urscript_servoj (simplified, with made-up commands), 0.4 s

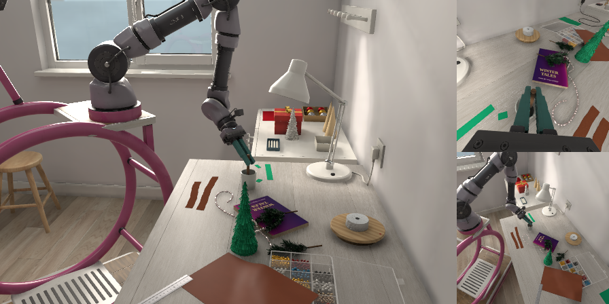R joints 32 56 2 134 -144 68 -10, 531 -457 109, 0 -77 -64, -100 0 0, 9. Camera -338 -1429 646, 58 73 -36, 78 -63 -1
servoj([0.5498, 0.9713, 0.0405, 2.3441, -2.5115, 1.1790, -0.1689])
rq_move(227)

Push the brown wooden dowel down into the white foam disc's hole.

servoj([0.6241, 0.7804, 0.0279, 2.3705, -2.4014, 1.0606, -0.2842])
rq_move(254)
